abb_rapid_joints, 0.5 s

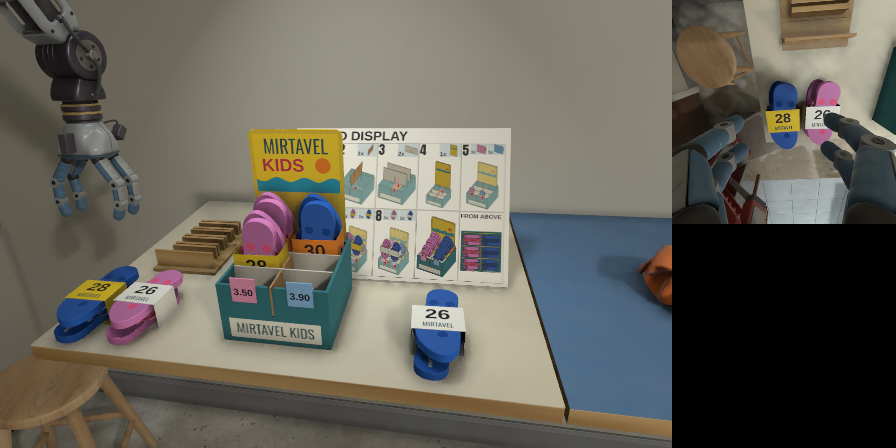R joints -51 33 117 -2 36 82, 509 354 184, -5 -10 -99, 88 -48 0, 89, tips 18 -52 147, 18 53 147, -18 52 147, -18 -52 147. Torso joints 525. Base. Camera 729 -498 475, 22 89 -41, 97 -25 -4
MoveAbsJ [-50.8,33.0,117.0,-2.1,36.1,81.5], vmax, fine, tool0;
g_MoveTo 88.8;
Set_thumb [18.3,-52.3,146.7];
Set_index [18.4,52.5,146.9];
Set_middle [-18.4,51.9,146.5];
Set_ring [-18.4,-51.8,146.8];
Set_torso [525.4];
Set_base [0.0,0.0,0.0];

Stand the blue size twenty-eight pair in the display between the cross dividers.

MoveAbsJ [-52.4,41.9,114.5,-2.3,32.9,83.4], vmax, fine, tool0;
g_MoveTo 89.2;
Set_thumb [18.3,-52.4,146.7];
Set_index [18.4,52.9,146.9];
Set_middle [-18.4,52.2,146.5];
Set_ring [-18.4,-52.1,146.8];
Set_base [0.1,-0.1,0.0];
